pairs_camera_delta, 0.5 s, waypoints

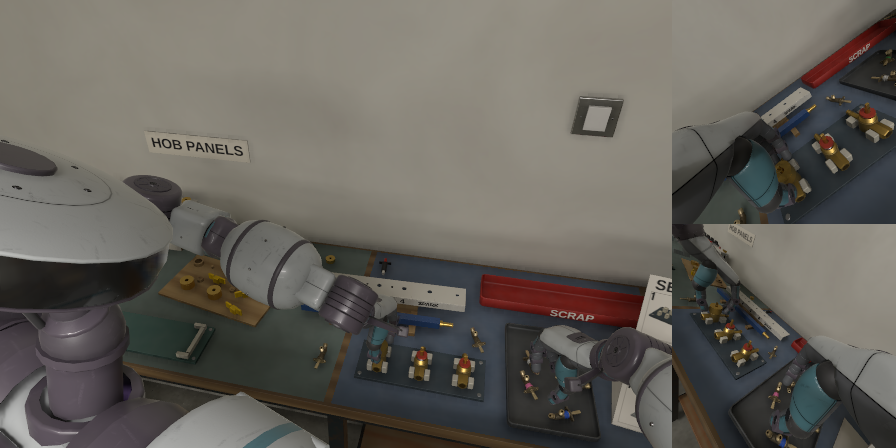R 397 295 1028, -5 75 66, -19 -66 73, 28, tips 21 24 153, 22 91 155, 9 54 93. L 94 258 1156, 5 81 58, -35 56 -75, 38, tips 21 -29 153, 34 -87 155, 9 -88 154. Base. Camera 954, -3 -81 -59

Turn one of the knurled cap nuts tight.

R: position x=+0 y=-1 z=+0 rotation rx=+0.1 ry=+0.0 rz=+0.0 grip=-1 thumb thumb_x=+0 thumb_y=+1 thumb_z=+0 index index_x=+0 index_y=-1 index_z=+0 middle middle_x=+0 middle_y=+0 middle_z=+0 | L: position x=+2 y=+1 z=-1 rotation rx=-0.9 ry=-29.1 rz=-19.9 grip=+1 thumb thumb_x=+0 thumb_y=+0 thumb_z=+0 index index_x=+0 index_y=+1 index_z=+0 middle middle_x=+0 middle_y=+0 middle_z=+0 | base forward=+0 left=+0 turn_left=+0.0
